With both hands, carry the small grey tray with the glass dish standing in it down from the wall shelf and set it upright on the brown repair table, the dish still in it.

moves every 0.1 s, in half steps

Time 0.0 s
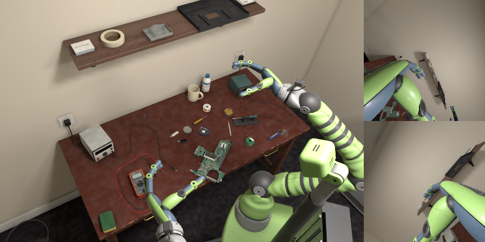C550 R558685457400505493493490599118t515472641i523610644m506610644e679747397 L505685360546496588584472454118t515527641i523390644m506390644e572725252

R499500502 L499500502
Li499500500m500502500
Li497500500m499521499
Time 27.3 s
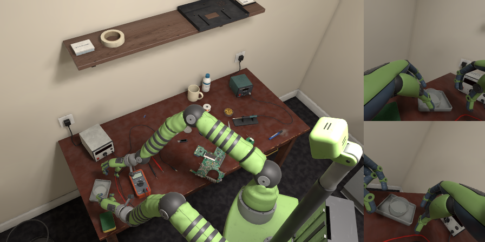C550 R423873467469595500406470515046t515510646i523571644m506571644e526758475 L420874434472564571595530510024t517487646i515429644m506466581e504770373

R539422538 L532422456e511414483
R535438532 L528440463
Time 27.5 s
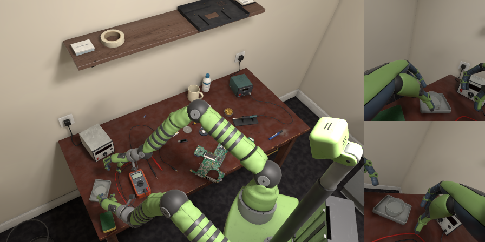C550 R426867470470595500406470515046t515510646i523571644m506571644e530752477 L423868430472564571595530510024t517487646i515429644m506466581e505762372

R529452526 L523454469
R520470517501500498500 L515472479
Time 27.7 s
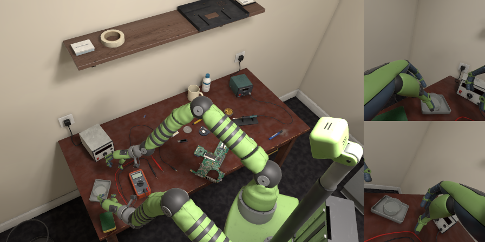C550 R428864473470595500406470515046t515510646i523571644m506571644e533749478 L424865428472564571595530510024t517487646i515429644m506466581e506757371

hold
hold
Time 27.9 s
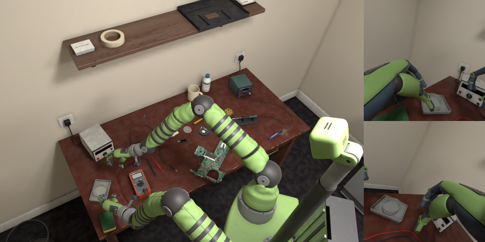C550 R429863473470595501406470515046t515510646i523571644m506571644e534747479 L425864427472564571595530510024t517487646i515429644m506466581e506755370

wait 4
Lt498503500m500500499
L502496501
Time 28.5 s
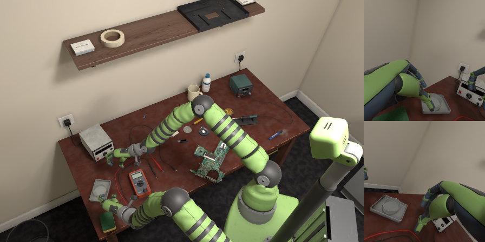C550 R429863473470596501406471515046t515510646i523571644m506571644e534747479 L425864427472564571595530510025t517487646i515429644m506466581e506755370

hold
hold
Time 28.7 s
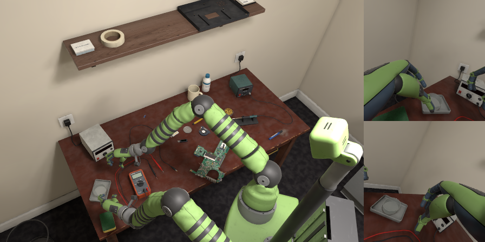C550 R429863473470596501406471515046t515510646i523571644m506571644e534747479 L425863428472564571595530510026t516489646i515429644m506467581e506755370

hold
L501498498
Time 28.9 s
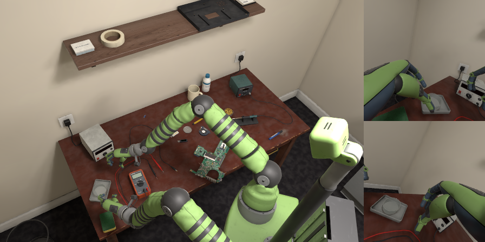C550 R429863473470595501406471515046t515510646i523571644m506571644e534747479 L425863428472564571595530510026t516489647i515429644m506467581e506755370

hold
hold
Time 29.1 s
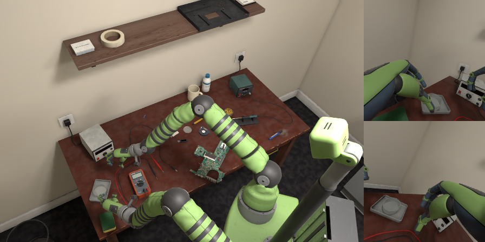C550 R429863473470596501406471515046t515510646i523571644m506571644e534747479 L425863428472564571595530510026t516489647i515429644m506467581e506755370

hold
hold
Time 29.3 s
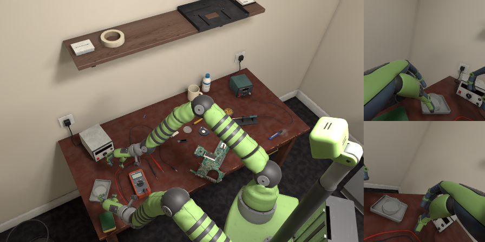C550 R429863473470596501406471515046t515510646i523571644m506571644e534747479 L425863428472564571595530510026t516489647i515429644m506467581e506755370

hold
hold
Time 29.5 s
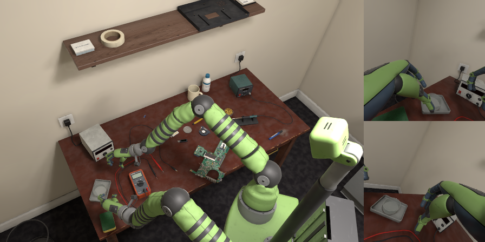C550 R429863473470596501406471515046t515510646i523571644m506571644e534747479 L425863428472564571595530510026t516489647i515429644m506467581e506755370

done
